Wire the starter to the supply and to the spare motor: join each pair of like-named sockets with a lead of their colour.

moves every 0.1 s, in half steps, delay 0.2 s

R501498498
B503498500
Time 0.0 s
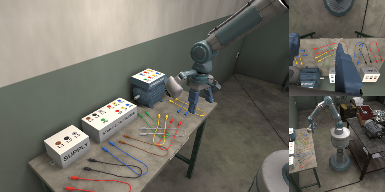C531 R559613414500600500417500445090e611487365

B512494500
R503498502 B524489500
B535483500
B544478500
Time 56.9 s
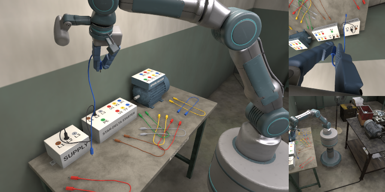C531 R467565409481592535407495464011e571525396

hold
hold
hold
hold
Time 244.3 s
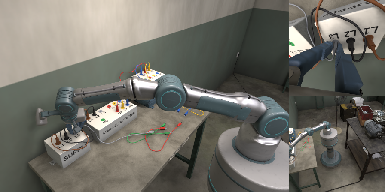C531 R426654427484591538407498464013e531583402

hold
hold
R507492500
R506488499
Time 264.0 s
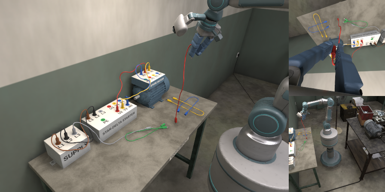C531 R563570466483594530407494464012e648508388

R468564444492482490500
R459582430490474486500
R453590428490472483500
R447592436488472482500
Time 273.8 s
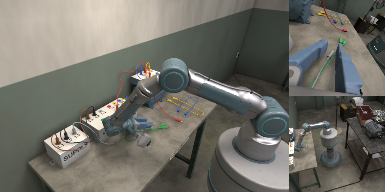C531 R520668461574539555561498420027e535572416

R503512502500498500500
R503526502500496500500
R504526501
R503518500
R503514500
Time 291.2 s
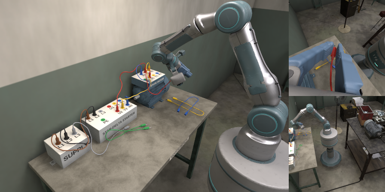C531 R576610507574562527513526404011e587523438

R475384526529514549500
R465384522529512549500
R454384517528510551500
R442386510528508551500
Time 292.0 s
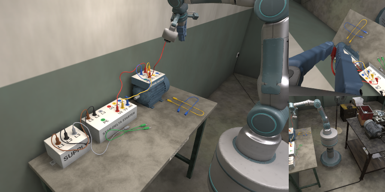C531 R557563516523584549464554424011e611509420

R379456467506492541500
R377474460501492537500
R374492456496492534500
R374508454493492531500
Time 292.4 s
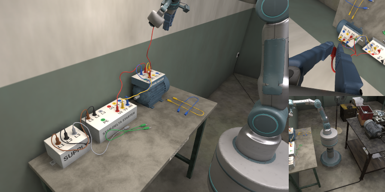C531 R533550511495584555451546426011e610509418

R379526450489494529500
R385540449486494524500
R391554451484496520500
R395566451483498517500
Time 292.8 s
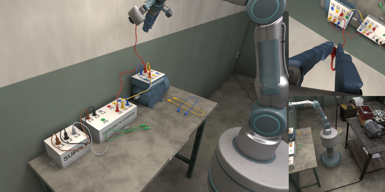C531 R506553501475583549445530422011e603511419

R403578454483500515500
R412588456480500511500
R424600459480502508500
R433608463479504505500
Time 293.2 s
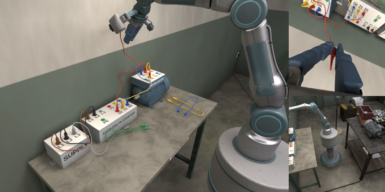C531 R484567492465585539443513419011e592516422

R444614468481504503500
R453620472481506499500
R464624478482506497500
R473626483486506495500
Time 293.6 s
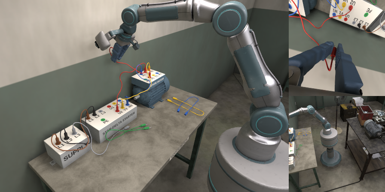C531 R469590485463589527440500420011e580523426

R480624486
R485624490497500500500
R493624493
R498622496
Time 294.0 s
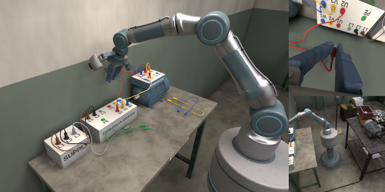C531 R462617482467592521437495423011e569531430

R500604497
R501580498
R503550500
R503528500
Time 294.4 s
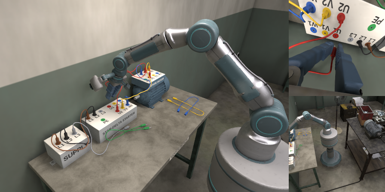C531 R461642481466592521437494422011e561539433

R503510500
hold
hold
hold
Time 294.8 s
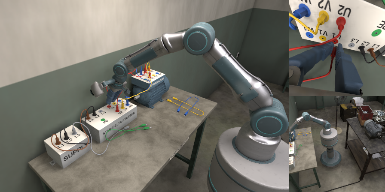C531 R461648481466592521437494422011e559542434

hold
hold
R491494499504500498500
R477492498507500497500
R469494495
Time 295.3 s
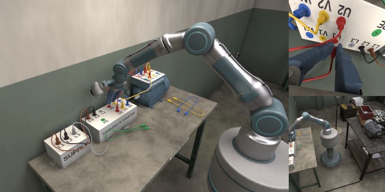C531 R461648481466592521437494422011e559542434

R471498497503500500500
R482506497
R496514499
R503518500
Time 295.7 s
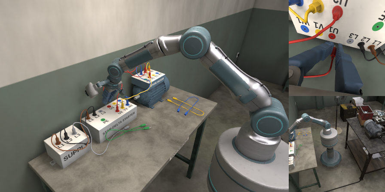C531 R455648481468592524437498422011e555546433

R507514500
R519506501
R530500502
R537496504
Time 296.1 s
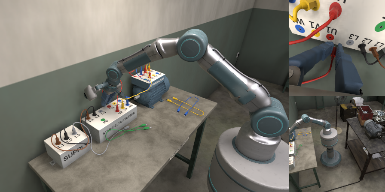C531 R454652481468592524437498422011e553548433

R539498503
R539496503
R538496505
R515496503
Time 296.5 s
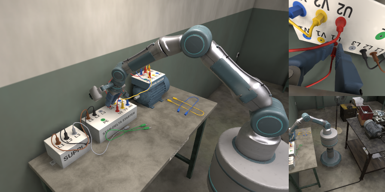C531 R461652481467591524437498422011e557544433

R490498498
R479498495
R485496497
hold
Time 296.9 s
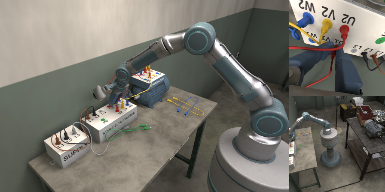C531 R463652482468592524437498422011e558543434

hold
hold
hold
R503500500
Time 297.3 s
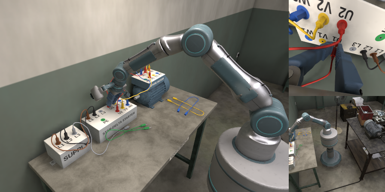C531 R461652481468592524437498422011e557544433

R503502500
R503504500
R503506500
R503504500
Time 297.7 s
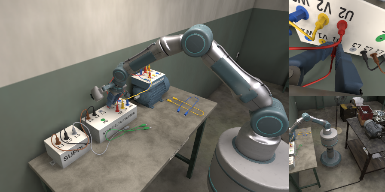C531 R461653481468592524437498422011e557544434

hold
hold
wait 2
R503504500
R503508500
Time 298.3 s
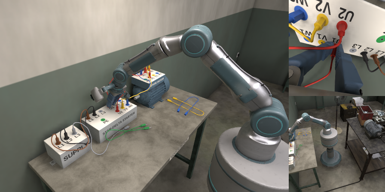C531 R461654481468591524437498422011e557545434

R503508500
R503506500
hold
hold
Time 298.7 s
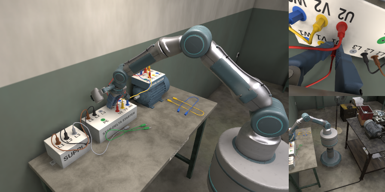C531 R461655481467591524437498422011e556545434

hold
R503500500
R503498500498500499510
R503496500498500499508
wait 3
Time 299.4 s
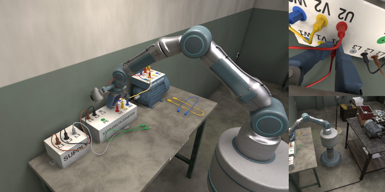C531 R461655481468592523437498422018e556545434

R497490505502500501500
R489482509503500500500
R486484512
R490490510501500498500
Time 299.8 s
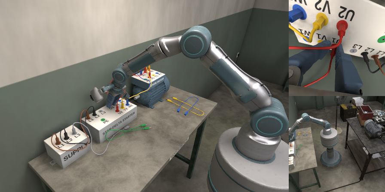C531 R460654482468592524437498422019e556545434

hold
R502496501
R503496500502500501500
R503496500502500501481
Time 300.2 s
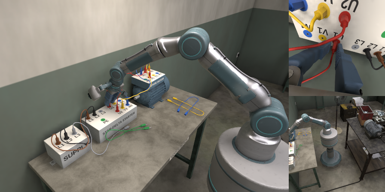C531 R458653484469592525437500422019e555547435

hold
hold
R503496502
hold
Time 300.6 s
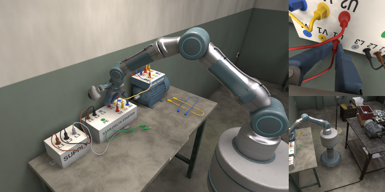C531 R458653484469592525437500422013e555547434

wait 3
R504500501500500503500
R506504499500500507500
R506510499501500506500
R506518499
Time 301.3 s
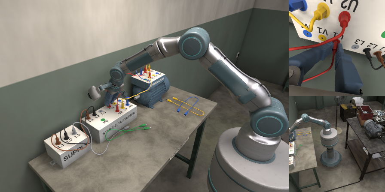C531 R458653484468591525437499422012e555547435

R506526499
R506530499
R507526497
R507524497
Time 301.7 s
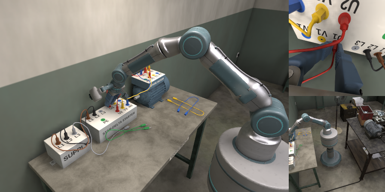C531 R458654484465590526437498422012e555547435

R506514499
R506504499
R506500499
R506496499
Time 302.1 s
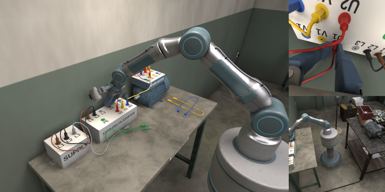C531 R458654484465590526437498422012e555547435

hold
hold
R506494499500500500510
R506494499500500500506
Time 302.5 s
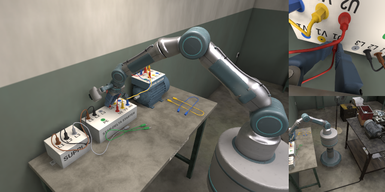C531 R458654484466590525437498422012e555547435

hold
R504496501
R503494500
R504490498
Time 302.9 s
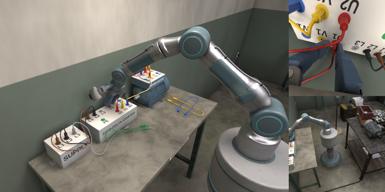C531 R458654483466590525437498422018e556546434

R505478496
R507464493
R511448491
R515436489
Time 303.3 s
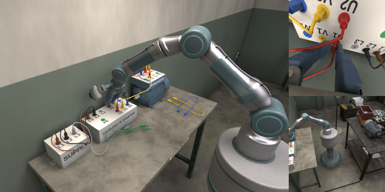C531 R459651483466590525437498422018e556545434

R521430488
R527434485501498496500
R544448482500490483500
R565464477502478465500
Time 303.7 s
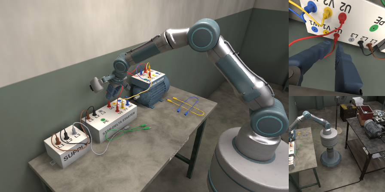C531 R462638481466590525437498422018e562538431

R578478476503470453509
R578490476503468451500
R575500479503466451500
R571506481504466449500
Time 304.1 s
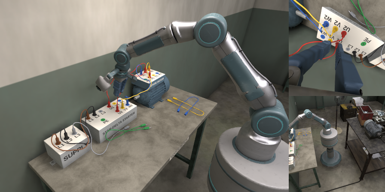C531 R475632476486596523453514413018e566533428

R567510484504468449500
R565514484504468449500
R562518487504468449500
R560520488505468450500
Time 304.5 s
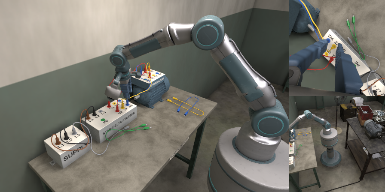C531 R489633472515596525483527405027e563535426

R555526487505468450500
R552530488504468449500
R548534490504468449500
R545536492505468450500
